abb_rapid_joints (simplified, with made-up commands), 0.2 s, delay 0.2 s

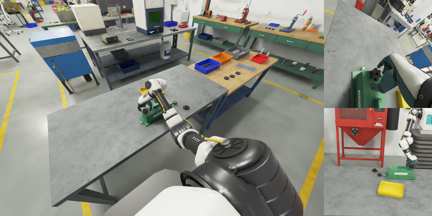R joints 33 16 80 46 -93 -53, 552 -258 119, 0 0 -100, 54 84 0, 33, tips 15 14 124, 15 80 125, 6 44 74, -10 40 66, -21 39 59. Torso joints 457. Base. Head -36 47. Camera 57 -50 708, 55 -39 -74, -58 -81 0
MoveAbsJ [33.1,16.4,80.5,46.5,-93.0,-53.0], v10, fine, tool0;
g_MoveTo 33.0;
Set_thumb [15.3,13.8,124.1];
Set_index [15.2,79.8,125.2];
Set_middle [6.4,43.7,73.9];
Set_ring [-10.0,39.9,65.9];
Set_little [-21.4,38.7,59.3];
Set_torso [457.0];
Set_base [0.0,0.0,0.0];
Set_head [-35.5,47.3];

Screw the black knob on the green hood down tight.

MoveAbsJ [33.2,16.5,80.2,46.6,-93.1,-53.2], v10, fine, tool0;
g_MoveTo 26.4;
Set_thumb [15.3,18.8,124.1];
Set_index [15.2,74.8,125.2];
Set_middle [6.4,43.2,73.7];
Set_ring [-10.1,40.1,65.6];
Set_little [-21.1,38.7,59.3];
Set_base [-0.1,0.1,0.0];
